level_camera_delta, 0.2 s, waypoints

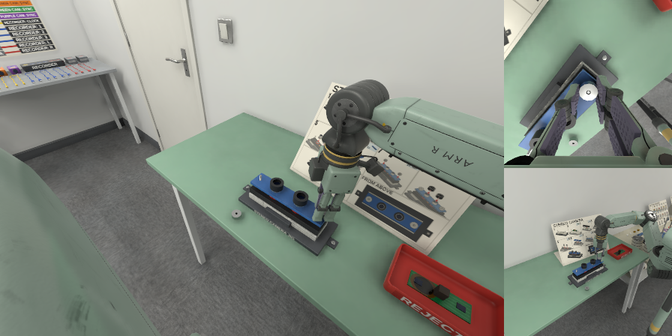R 161 381 307, 0 100 0, -2 0 -100, 25. Base. Camera 476, 0 65 76, 100 0 0

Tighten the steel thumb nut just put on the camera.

R501500499500556500497 B500500500
